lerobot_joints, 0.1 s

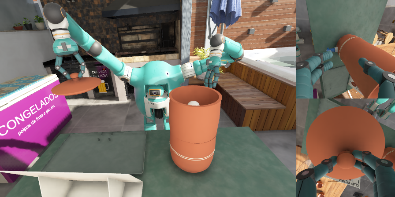R joints 149 57 -121 36 131 -115 -112, 513 -340 479, 5 3 -100, -46 89 0, 28, tips 0 -24 145, 12 22 146, -12 22 147. L joints 131 111 -79 129 115 -84 -129, 364 300 337, 45 -17 -88, 90 8 44, 53, tips 0 36 146, 12 -35 147, -12 -34 146. Torso joints 464. Base. Camera 1105 41 639, -89 -10 -44, -7 99 -8
{"right_j1.pos": 149.0, "right_j2.pos": 56.6, "right_j3.pos": -121.4, "right_j4.pos": 35.8, "right_j5.pos": 130.8, "right_j6.pos": -115.0, "right_j7.pos": -112.3, "right_grip.pos": 22, "right_thumb_x.pos": 0.0, "right_thumb_y.pos": -23.7, "right_thumb_z.pos": 145.3, "right_index_x.pos": 11.5, "right_index_y.pos": 21.6, "right_index_z.pos": 146.3, "right_middle_x.pos": -11.5, "right_middle_y.pos": 21.6, "right_middle_z.pos": 146.7, "left_j1.pos": 131.2, "left_j2.pos": 111.2, "left_j3.pos": -78.6, "left_j4.pos": 128.6, "left_j5.pos": 114.6, "left_j6.pos": -83.9, "left_j7.pos": -128.6, "left_grip.pos": 42, "left_thumb_x.pos": 0.0, "left_thumb_y.pos": 35.7, "left_thumb_z.pos": 145.5, "left_index_x.pos": 11.5, "left_index_y.pos": -34.9, "left_index_z.pos": 146.8, "left_middle_x.pos": -11.5, "left_middle_y.pos": -34.3, "left_middle_z.pos": 146.3, "t1.pos": 463.7, "forward.pos": 0.0, "left.pos": 0.0, "turn_left.pos": 0.0}

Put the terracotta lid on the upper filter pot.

{"right_j1.pos": 149.0, "right_j2.pos": 56.4, "right_j3.pos": -121.3, "right_j4.pos": 35.6, "right_j5.pos": 130.8, "right_j6.pos": -115.3, "right_j7.pos": -112.2, "right_grip.pos": 11, "right_thumb_x.pos": 0.0, "right_thumb_y.pos": 1.4, "right_thumb_z.pos": 134.5, "right_index_x.pos": 11.5, "right_index_y.pos": 2.9, "right_index_z.pos": 139.6, "right_middle_x.pos": -11.5, "right_middle_y.pos": 1.7, "right_middle_z.pos": 138.7, "left_j1.pos": 131.1, "left_j2.pos": 111.5, "left_j3.pos": -78.7, "left_j4.pos": 128.6, "left_j5.pos": 114.6, "left_j6.pos": -83.8, "left_j7.pos": -128.9, "left_grip.pos": 42, "left_thumb_x.pos": 0.0, "left_thumb_y.pos": 35.1, "left_thumb_z.pos": 145.6, "left_index_x.pos": 11.5, "left_index_y.pos": -35.3, "left_index_z.pos": 146.9, "left_middle_x.pos": -11.5, "left_middle_y.pos": -34.1, "left_middle_z.pos": 146.4, "t1.pos": 463.9, "forward.pos": 0.0, "left.pos": 1.3, "turn_left.pos": 0.4}
